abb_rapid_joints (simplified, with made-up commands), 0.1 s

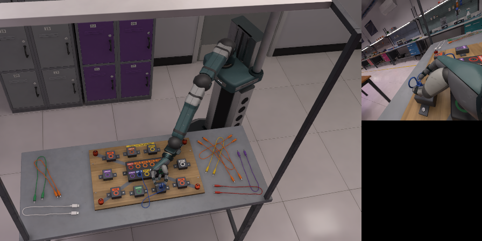R joints -30 84 49 -24 72, 777 450 73, 32 84 -44, 94 -34 3, 13, tips 15 27 124, 15 67 125, 7 43 74. Torso joints 744. Base. Camera 1409 1263 1846, -42 -48 -77, -83 55 10
MoveAbsJ [-29.6,84.1,49.4,-23.9,72.3], v10, fine, tool0;
g_MoveTo 13.2;
Set_thumb [15.3,26.6,124.1];
Set_index [15.5,66.7,125.0];
Set_middle [6.6,43.0,73.9];
Set_torso [743.7];
Set_base [0.0,0.0,0.0];

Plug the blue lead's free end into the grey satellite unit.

MoveAbsJ [-29.7,83.1,50.6,-24.1,72.3], v50, fine, tool0;
Set_thumb [15.1,26.2,123.9];
Set_index [16.0,66.3,125.2];
Set_middle [6.6,43.2,73.8];
